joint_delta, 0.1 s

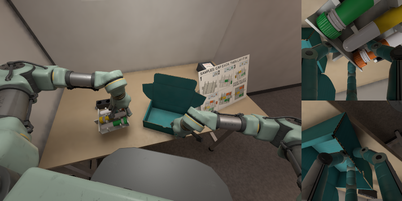R joints 64 31 -93 122 -162 95 124, 418 -62 66, 26 16 -95, -52 85 0, 0, tips 0 -6 146, 8 6 146, -7 2 146. L joints 83 48 -98 122 -142 99 161, 445 229 138, 16 7 -98, -42 91 0, 48, tips 0 39 147, 27 -16 145, -22 -13 144. Torso joints 434. Base. Camera 102 16 665, 63 12 -77, 19 -98 0

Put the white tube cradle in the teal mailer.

R500501500501499500500500t500504498i495496497m505497497 L502499499499501503499485t500478494i492518494m500510498 B500500500
